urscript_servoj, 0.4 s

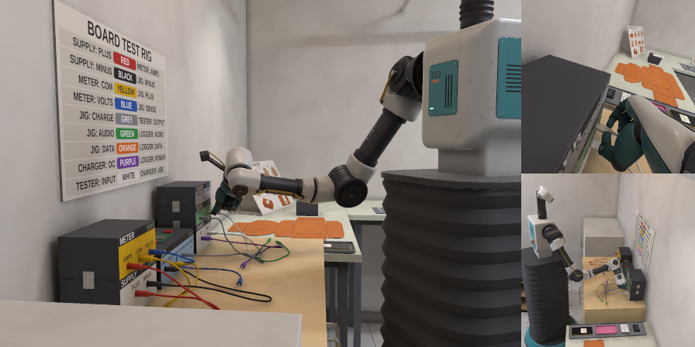R joints 15 27 84 -19 -92 116, 448 -544 963, 38 -21 -90, -42 -91 3, 2, tips 18 34 107, 18 57 108, 6 45 63, -10 43 56, -22 42 51. Torso joints 449. Base. Camera 699 767 1198, -29 -95 -8, -96 29 -1
servoj([0.2550, 0.4682, 1.4722, -0.3299, -1.6051, 2.0236])
rq_move(250)
set_thumb([0.018, 0.034, 0.107])
set_index([0.018, 0.057, 0.108])
set_middle([0.006, 0.045, 0.063])
set_ring([-0.010, 0.043, 0.056])
set_little([-0.022, 0.042, 0.051])
set_torso([0.449])
set_base([0.000, 0.000, 0.0000])

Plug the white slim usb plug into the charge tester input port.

servoj([0.3311, 0.4634, 1.4101, -0.3105, -1.6743, 1.9258])
rq_move(255)
set_thumb([0.022, 0.054, 0.095])
set_index([0.023, 0.038, 0.095])
set_middle([0.006, 0.046, 0.063])
set_base([0.000, 0.000, 0.0001])
